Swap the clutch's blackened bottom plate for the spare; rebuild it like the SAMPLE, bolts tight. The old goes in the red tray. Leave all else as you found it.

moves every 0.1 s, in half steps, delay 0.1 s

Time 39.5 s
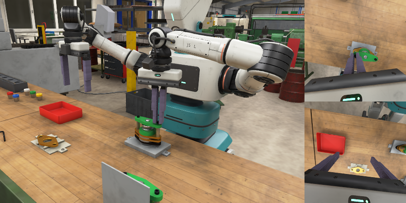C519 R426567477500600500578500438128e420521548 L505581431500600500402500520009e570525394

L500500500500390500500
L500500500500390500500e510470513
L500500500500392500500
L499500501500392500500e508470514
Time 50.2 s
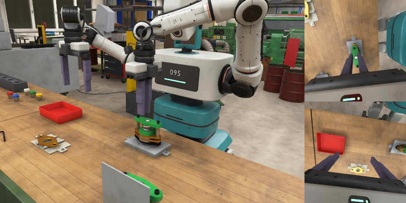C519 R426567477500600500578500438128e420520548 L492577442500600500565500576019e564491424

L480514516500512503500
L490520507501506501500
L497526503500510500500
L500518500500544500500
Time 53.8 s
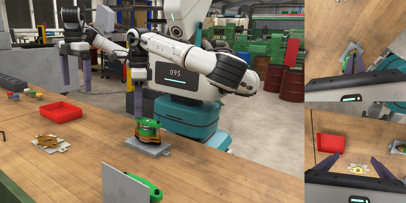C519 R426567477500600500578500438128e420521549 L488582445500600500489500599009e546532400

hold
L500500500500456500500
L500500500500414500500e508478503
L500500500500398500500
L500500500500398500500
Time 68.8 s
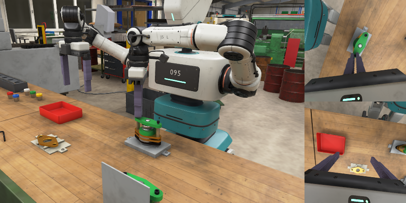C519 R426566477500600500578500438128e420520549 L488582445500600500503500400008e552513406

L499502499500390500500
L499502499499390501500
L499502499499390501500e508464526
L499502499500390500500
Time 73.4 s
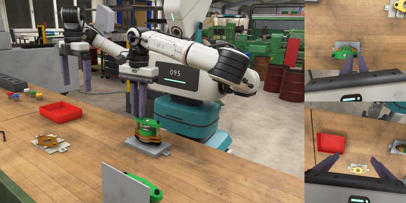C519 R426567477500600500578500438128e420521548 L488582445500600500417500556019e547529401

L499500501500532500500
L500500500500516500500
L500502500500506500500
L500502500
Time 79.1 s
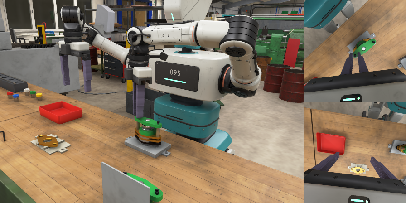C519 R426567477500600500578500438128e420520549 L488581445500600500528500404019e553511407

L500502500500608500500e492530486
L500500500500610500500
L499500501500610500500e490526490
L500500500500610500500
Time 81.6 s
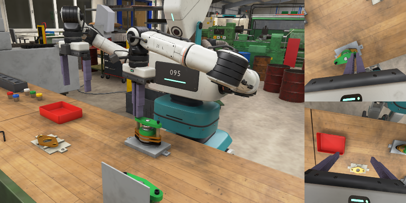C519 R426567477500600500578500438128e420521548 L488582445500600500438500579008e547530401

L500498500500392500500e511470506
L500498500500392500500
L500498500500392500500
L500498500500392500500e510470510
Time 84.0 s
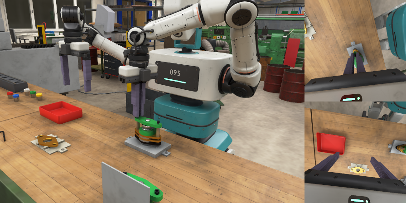C519 R426567477500600500578500438128e420520549 L488581445500600501570500572008e558492425

L501498499499466499500
L501498499499484499500
L500498500500494500500
hold
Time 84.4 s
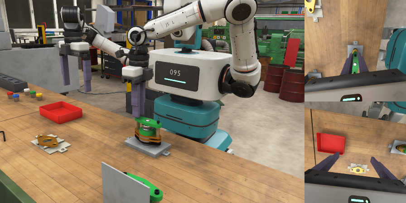C519 R426567477500600500578500438128e420520549 L488581445500600500546500589019e558490428

hold
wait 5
L500502500
hold
hold
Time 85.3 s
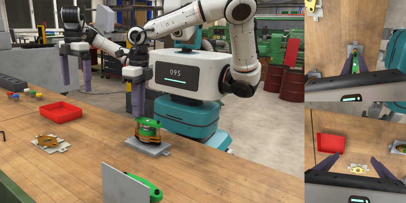C519 R426567477500600500578500438128e420520549 L488581445500600500545500589019e558490428

hold
L501500501500546500500e499510484
L501500501500592500500
L500500500500608500500
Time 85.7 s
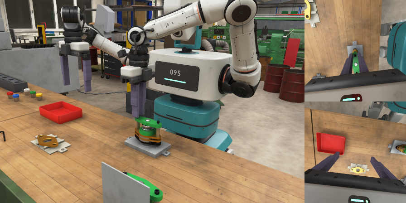C519 R426567477500600500578500438128e420521549 L488581445500600500565500576019e558491427

L499500499500610500500e495532460
L499500499500610500500
L500500500500608500500
L500500500500608500500e494532467
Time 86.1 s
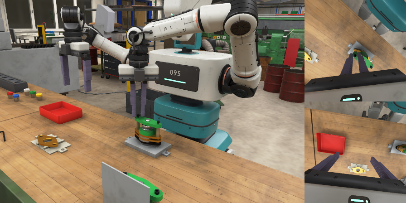C519 R426567477500600500578500438128e420521549 L488581445500600500600500504019e556498418

L500500500500610500500
L501500501500610500500e492532474
L500502500500608500500
L500500500500608500500
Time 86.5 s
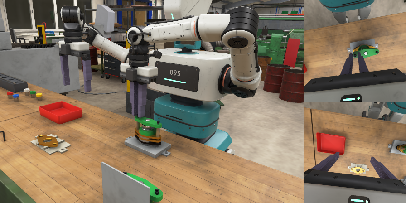C519 R426567477500600500578500438128e420521549 L488581445500600500571500430019e555506411

L500500500500608500500e491530481
L500500500500610500500
L500500500499610501500
L500500500500608500500e490528487
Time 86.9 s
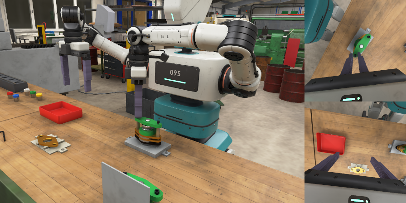C519 R426567477500600500578500438128e420521548 L488581445500600500497500400019e553513406

L500502500500608500500
L499500501500610500500
L500500500499610501500e490526490
L500500500499610501500
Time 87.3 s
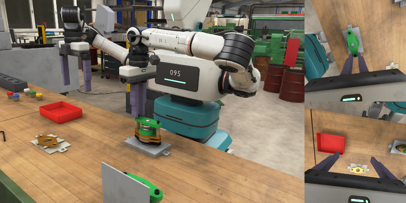C519 R426567477500600500578500438128e420521548 L488581445500600501424500434019e550520403

L500500500500610500500e490524493
L500502500499608499500
L500500500500608500500
L500500500500610500500e493522496
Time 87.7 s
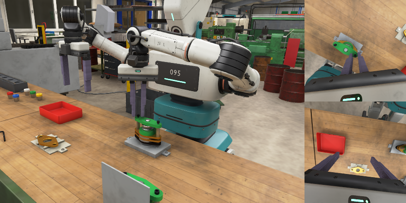C519 R426567477500600500578500438128e420520549 L488581445500600500401500510019e548526402

L500500500500606500500
L500500500500584500500
L500500500500556500481e501500499
L500500500499532501500
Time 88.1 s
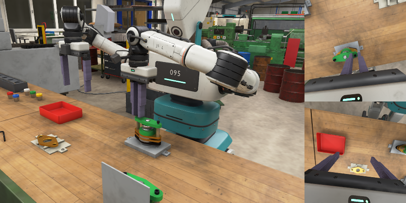C519 R426567477500600500578500438128e420521549 L488581445500600501430500572019e546531401

L500500500500516500500
hold
hold
hold
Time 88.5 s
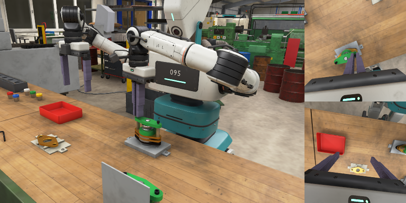C519 R426567477500600500578500438128e420521549 L488581445500600500439500579009e547530401

hold
L500500500499454501500
L500500500499408501500e511476503
L500500500500392500500
L500500500500392500500e511472506
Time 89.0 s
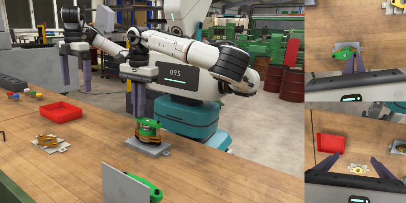C519 R426567477500600500578500438128e420521549 L488581445500600500411500545009e548528401

L500500500500392500500
L500500500500390500500e511470509
L500500500500390500500
L500500500500392500500
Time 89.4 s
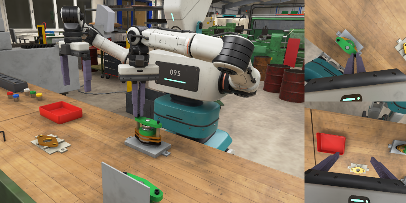C519 R426567477500600500578500438128e420521549 L488581445500600500406500466009e550522403

L500500500500392500500e511470512
L500500500500390500500
L500500500500390500500e509468516
L500500500500390500500
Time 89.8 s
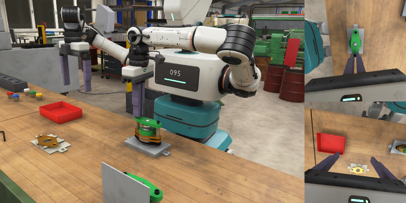C519 R426567477500600500578500438128e420521548 L488581445500600500461500408009e552516405

L500500500500392500500e509468519
L500500500500392500500
L500500500500390500500e511466523
L500500500500390500500
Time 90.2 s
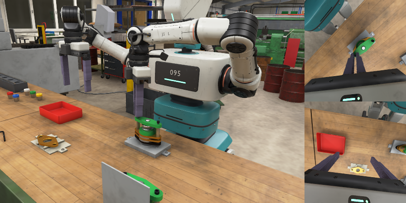C519 R426567477500600500578500438128e420521548 L488581445500600500541500409009e554509409

L500500500500392500500e509466527
L500500500500392500500
L500500500500390500500e508464531
L500500500500390500500
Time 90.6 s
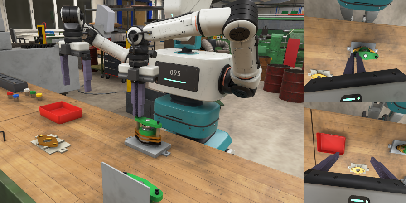C519 R426567477500600500578500438128e420521548 L488581445500600500595500468009e556501415

L500500500500392500500e507466540
L500500500500392500500
L500500500500392500500e504468545
L500500500500396500500
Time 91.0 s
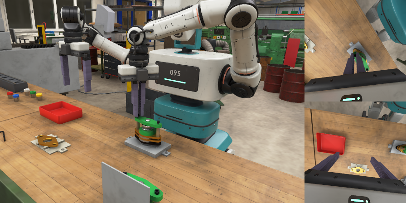C519 R426567477500600500578500438128e420521548 L488581445500600500588500548009e557494423

L500500500500416500500
L500500500500444500510
L500500500500468500500
L500500500500484500500
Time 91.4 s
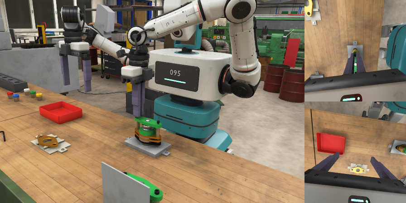C519 R426567477500600500578500438128e420521548 L488581445500600500550500587010e558489430

L500500500
hold
hold
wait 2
L500500500500546500500e498508486
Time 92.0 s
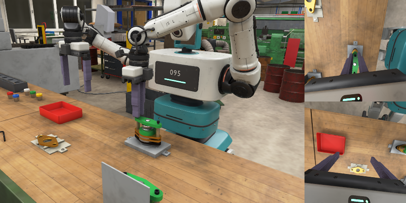C519 R426567477500600500578500438128e420521548 L488581445500600500546500589019e558489431

L500500500500592500500
L500500500500608500500
L500500500500608500500e495530457
L500500500500608500500
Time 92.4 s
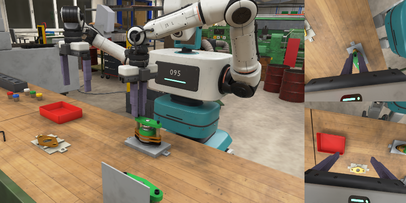C519 R426567477500600500578500438128e420521549 L488581445500600500585500552019e557493424

L500500500500608500500
L500502500500608500500e494532464
L500502500500610500500
L500500500500610500500e492532472
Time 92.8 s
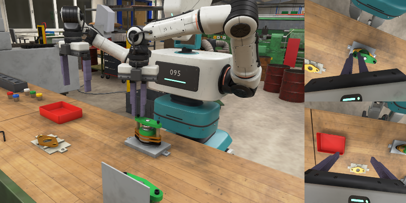C519 R426567477500600500578500438128e420521549 L488581445500600500596500474019e556500416

L500500500500608500500
L500500500500608500500
L500500500500610500500e491532479
L500500500500610500500
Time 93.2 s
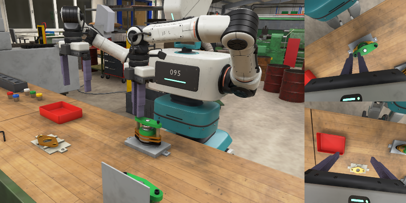C519 R426567477500600500578500438128e420521549 L488581445500600500546500411019e554508409

L500500500500608500500e491530484
L500502500500608500500
L500500500499610501500e489528486
L500500500499610501500
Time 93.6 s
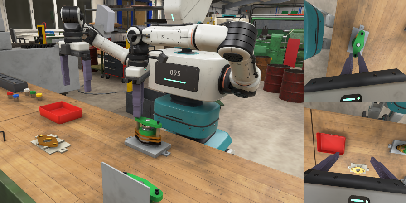C519 R426567477500600500578500438128e420521548 L488581445500600501466501406019e552515406

L500500500500608500500e490528490
L500502500500608500500
L500500500500610500500e490526493
L500500500500610500500
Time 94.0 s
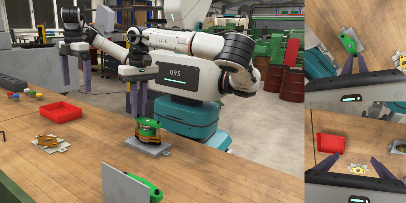C519 R426567477500600500578500438128e420521548 L488581445500600500408500460019e550521403

L500500500500608500500
L500500500499608501500e490522496
L499500501499606501500
L501500501500584500500
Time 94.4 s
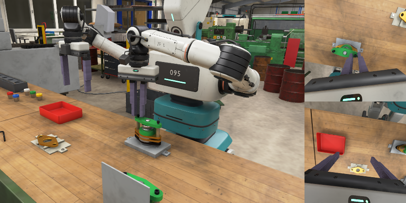C519 R426567477500600500578500438128e420521548 L488581445500600500408500540019e548527401

L500500500500556500481
L500502500500532500500
L500500500500516500500
L500500500500506500500
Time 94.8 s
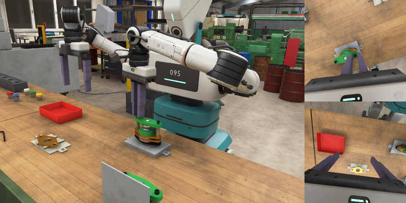C519 R426567477500600500578500438128e420521548 L488581445500600500437500577017e547531401

hold
hold
hold
hold
L500500500500456500500e506482503
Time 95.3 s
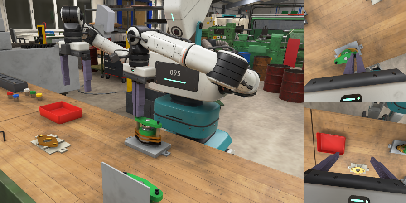C519 R426567477500600500578500438128e420521548 L488581445500600500439500579009e547531401

L500500500500412500500
L500500500500396500500
L500500500500396500500e508474506
L500500500500396500500
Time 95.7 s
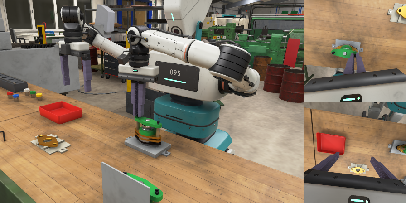C519 R426567477500600500578500438128e420521549 L488581445500600500404500529009e548527401

L500500500500396500500
L500500500500396500500e510472510
L500500500500396500500
L500500500501396499500
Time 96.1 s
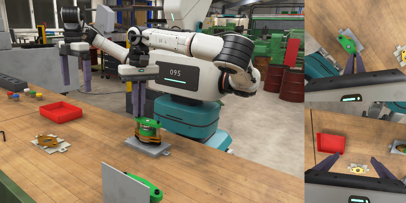C519 R426567477500600500578500438128e420521549 L488581445500600500412499453009e550521403

L500500500501400499500e508472512
L500500500500422500500
L500500500500446500540
L500500500500468500540
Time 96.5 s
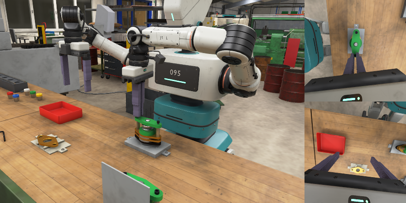C519 R426567477500600500578500438128e420521548 L488581445500600500458500409009e552516405

L500500500500484500540
L500500500500494500540
L500500500500498500527
hold
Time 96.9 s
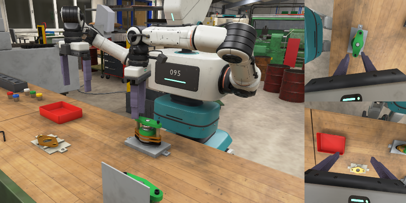C519 R426567477500600500578500438128e420521548 L488581445500600500470500405054e552515406

hold
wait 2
L504502496500506500500
L509504492500512500500
L513506490500514500500
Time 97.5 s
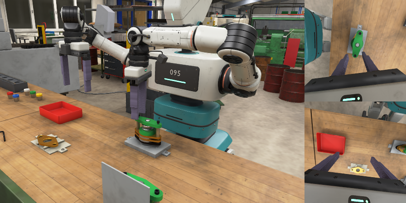C519 R426567477500600500578500438128e420521549 L489581445500600500467500406055e552515405

L514506489500516500500
L516506488500518500500
L516506488500518500500
L514506489500516500500
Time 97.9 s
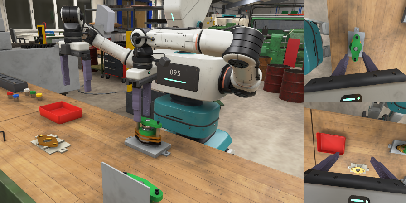C519 R426567477500600500578500438128e420521549 L492583442500600500455500411055e555517403

L514506489500516500500e514502492
L513506488500516500500
L514506489500516500500
L513506490500514500500
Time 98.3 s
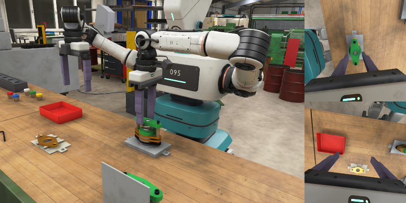C519 R426567477500600500578500438128e420520549 L495584440499600500444500417055e559518400

L510504493500512500500
L504502496
L501502499499502499500
hold
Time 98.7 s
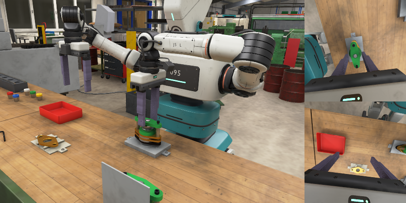C519 R426567477500600500578500438128e420520549 L497585438499600500439500421055e561520399

L500500500500500500500
L500500500500500500460
L500500500500500500460
L500500500500500500460
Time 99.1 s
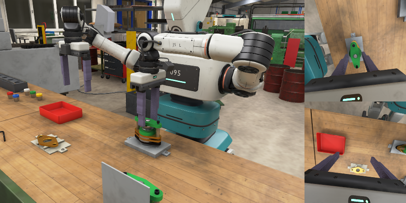C519 R426567477500600500578500438128e420520549 L497585438500600500438500421055e561520399

L500500500500500500460
L500500500500500500463
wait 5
L500496500
L500492500
L500488500
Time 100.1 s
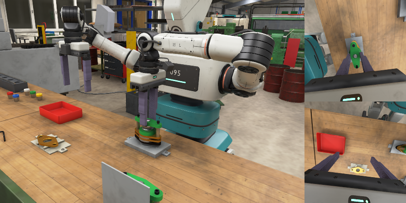C519 R426567477500600500578500438128e420520549 L497585438500600500439500421037e561520399

L500490500
hold
hold
L500480500
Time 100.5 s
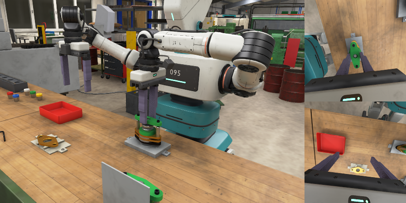C519 R426567477500600500578500438128e420520549 L497583438500600500439500421037e561519399

L503462497
L519464485
L542476469e551496487
L564488451e578506478
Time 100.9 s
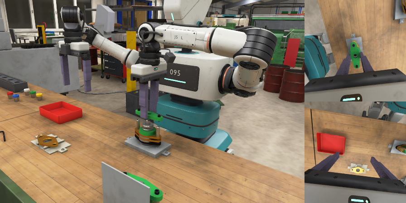C519 R426567477500600500578500438128e420520549 L498578437500600500439500421037e563517399

L579496438e594518474
L587500432e601526476
L585504433e599530483
L579512438e592532490
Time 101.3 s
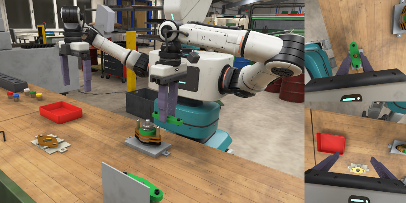C519 R426567477500600500578500438128e420521549 L514577424499600500439500421037e583521394

L568524447e581534495
L548550463e557536496
L526574481
L509590492
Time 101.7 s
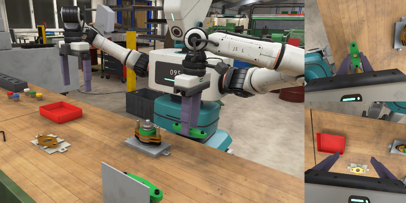C519 R426567477500600500578500438128e420521549 L529583413499600500439500421037e600529392

L503592497
L500574500
L499552501
L499536501
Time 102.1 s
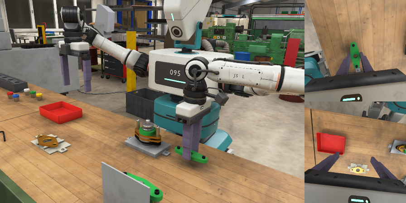C519 R426567477500600500578500438128e420521549 L530602412500600500439500421037e602537390

L501526501
L500512500
hold
hold
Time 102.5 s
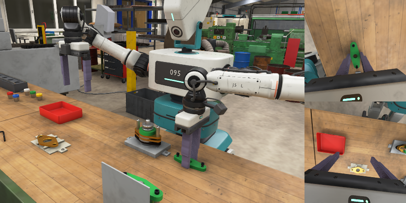C519 R426567477500600500578500438128e420521549 L530608412500600500438500421037e602540390

hold
hold
L500498500
hold
hold
hold
L500500500500500500538
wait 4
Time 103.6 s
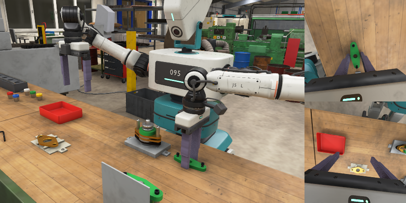C519 R426567477500600500578500438128e420521549 L530608412500600500439500421054e602540390

hold
L500494500
L500478500
L496462504
